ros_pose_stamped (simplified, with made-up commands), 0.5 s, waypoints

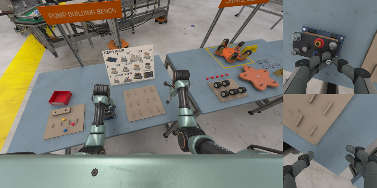R 523 -213 121, 0 0 -100, 81 -59 0, 69, tips 0 -44 146, 12 43 147, -12 43 146. L 444 232 83, -3 9 -100, 40 -91 -10, 6, tips 0 13 145, 12 -6 147, -12 -13 146. Base. Head 0 56. Camera 125 0 777, 55 0 -83, 0 -100 0
right_pose: {position: {x: 0.5231, y: -0.2132, z: 0.1213}, orientation: {x: -0.890, y: -0.455, z: -0.003, w: 0.001}}
right_gripper: {position: 0.0693}
right_thumb: {thumb_x: 0.0000, thumb_y: -0.0438, thumb_z: 0.1458}
right_index: {index_x: 0.0115, index_y: 0.0425, index_z: 0.1465}
right_middle: {middle_x: -0.0115, middle_y: 0.0425, middle_z: 0.1464}
left_pose: {position: {x: 0.4443, y: 0.2321, z: 0.0827}, orientation: {x: -0.978, y: -0.204, z: 0.007, w: 0.049}}
left_gripper: {position: 0.0057}
left_thumb: {thumb_x: 0.0000, thumb_y: 0.0130, thumb_z: 0.1453}
left_index: {index_x: 0.0115, index_y: -0.0064, index_z: 0.1469}
left_middle: {middle_x: -0.0115, middle_y: -0.0132, middle_z: 0.1465}
base: {forward: 0.0000, left: 0.0000, turn_left: 0.000}
head: {pan: -0.001, tilt: 0.981}

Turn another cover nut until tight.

right_thumb: {thumb_x: 0.0000, thumb_y: -0.0438, thumb_z: 0.1459}
right_index: {index_x: 0.0115, index_y: 0.0429, index_z: 0.1465}
right_middle: {middle_x: -0.0115, middle_y: 0.0429, middle_z: 0.1464}
left_pose: {position: {x: 0.4449, y: 0.2306, z: 0.0825}, orientation: {x: -0.996, y: -0.075, z: 0.002, w: 0.050}}
left_gripper: {position: 0.0000}
left_thumb: {thumb_x: 0.0000, thumb_y: 0.0020, thumb_z: 0.1412}
left_index: {index_x: 0.0115, index_y: -0.0004, index_z: 0.1429}
left_middle: {middle_x: -0.0115, middle_y: -0.0022, middle_z: 0.1424}
base: {forward: 0.0000, left: -0.0001, turn_left: 0.000}
head: {pan: 0.002, tilt: 0.981}
